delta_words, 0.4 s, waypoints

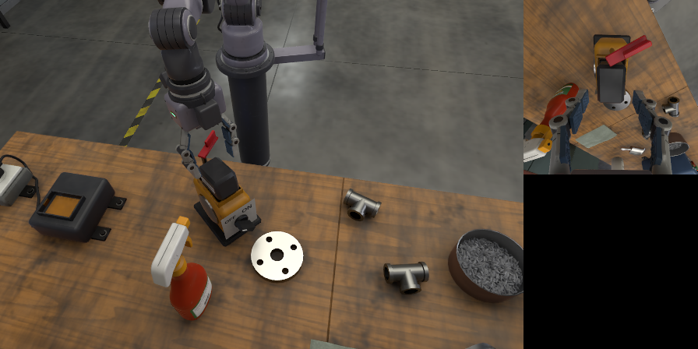R -110 484 400, 7 99 -10, 79 1 61, 66. Camera 685, -4 80 60, 100 5 0

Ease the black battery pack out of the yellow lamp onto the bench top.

R right 4 down 56 near 4 tipaway 0
